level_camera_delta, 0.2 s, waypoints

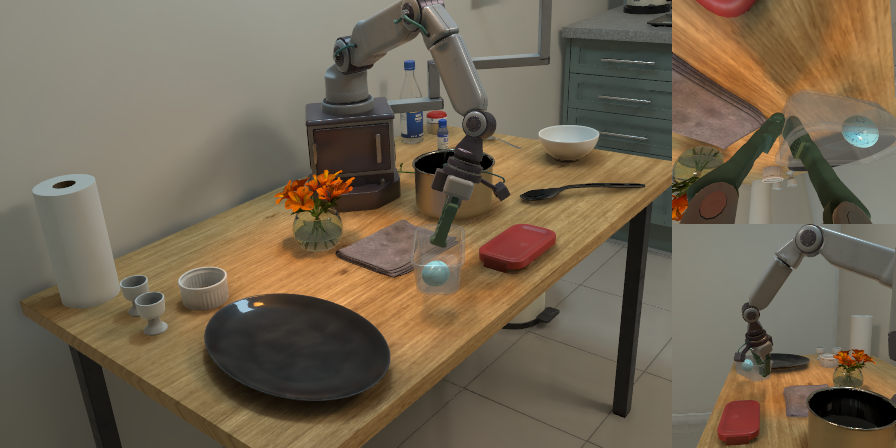R 144 573 1199, -36 92 -14, -11 -19 -97, 2. Camera 657, -3 40 91, 100 8 0

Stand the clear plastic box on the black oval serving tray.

R475499487500499500499
